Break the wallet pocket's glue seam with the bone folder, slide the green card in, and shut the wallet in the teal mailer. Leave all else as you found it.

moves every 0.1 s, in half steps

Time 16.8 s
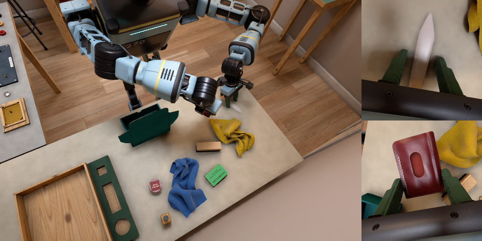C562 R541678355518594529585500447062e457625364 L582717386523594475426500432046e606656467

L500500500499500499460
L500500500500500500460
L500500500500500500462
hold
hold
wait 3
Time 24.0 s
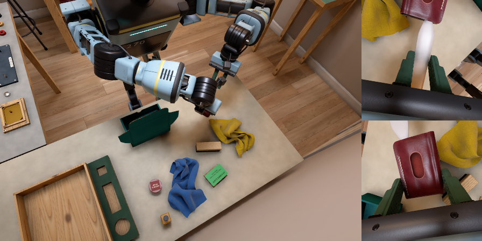C562 R540678355519594529585500447061e457625364 L552676382482594471415500552023e603640461

L491500506
hold
hold
hold
L501500507
L505500514
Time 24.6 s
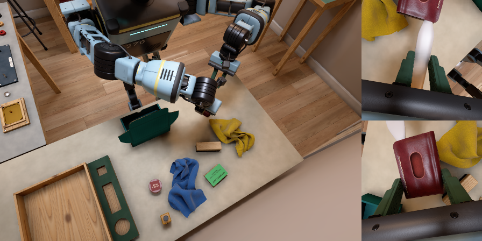C562 R541678355519594529585500447061e457625364 L551676383482594471415500552023e604640462

L512502524501500501500
L522502529500496500500
L529508527500486500500
L532516522500476500500
L535524510501464499500
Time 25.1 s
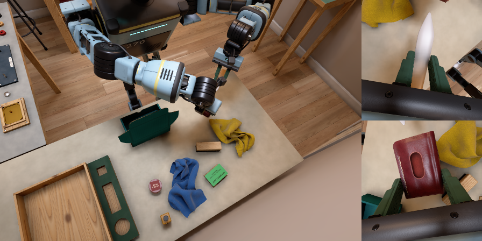C562 R541678355519594529584499446061e457625364 L557678390484594470410499544023e606641470

L540530501501454499500
L540536495500446500500
L540540492499444499500e503506509
L540538492499444499500e500506500
L540536492499442499500e501510499
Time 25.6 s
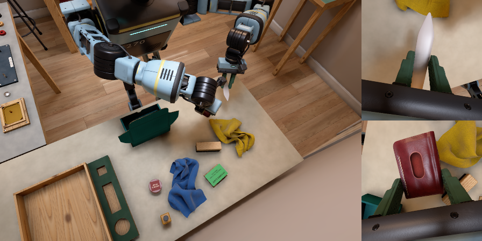C562 R541678355519594529584499446061e457625364 L568687388501594466400500497023e607644473

L540538492500442500500e499510490
L540538492499444499500e500510492
L538540493499444499500e499510487
L537542495500446500500
L531546495500454500500
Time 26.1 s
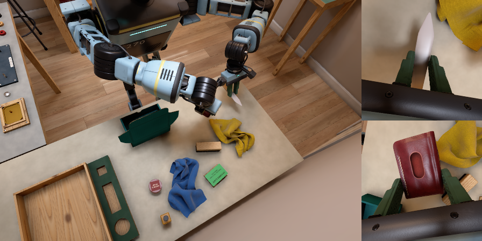C562 R541678355519594529584499446061e457625364 L578698387518594471415500447023e606647470

L523554497499466499500
L516558499499478499500
L507558499500490500500
L501550499500496500500
L500536500
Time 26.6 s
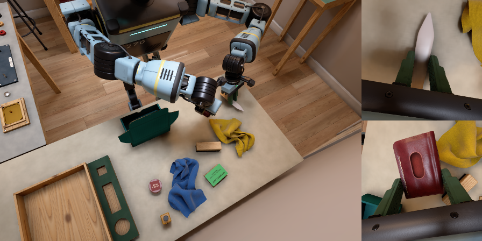C562 R541678355519594529584500446061e457625364 L582713386523594475427500432023e606653467

L500522500
L500512500
hold
L500500500500500500520
hold
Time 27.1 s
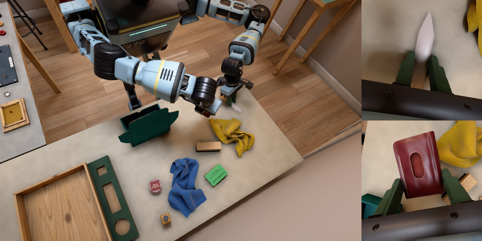C562 R541678355519594529584500446061e457625364 L582716386523594475427500432029e606655467

hold
hold
hold
hold
R500496500 L499490501e500490500
R500492500 L500478500500502500500e500484500
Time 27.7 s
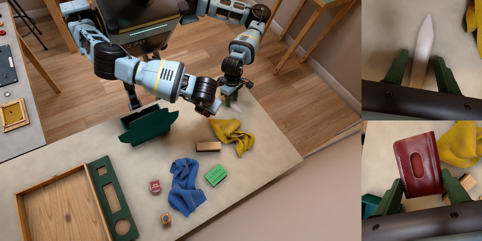C562 R541677355519594529584500446061e457625364 L582715386523594475426500432043e606654467

R500490500 L500460497500506500500e501480504
R500490500 L502448493500510500532e501478504
R500490500 L503438483500522500500e501474504
R500492500 L503434475500534500500
L505438468500544500500
